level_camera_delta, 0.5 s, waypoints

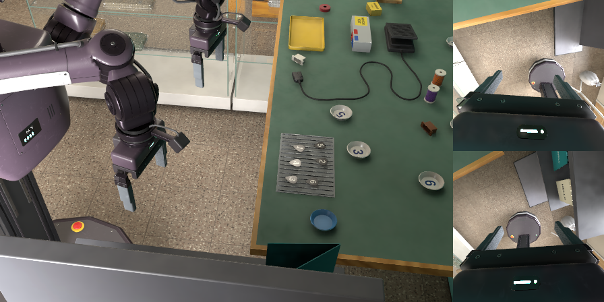R -157 726 637, 0 100 0, -39 0 -92, 110. L -46 761 1043, 0 100 0, -39 0 -92, 110. Base. Camera 935, 0 71 70, 100 1 0

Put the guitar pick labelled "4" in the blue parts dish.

R502500501 L501501501 B564630399
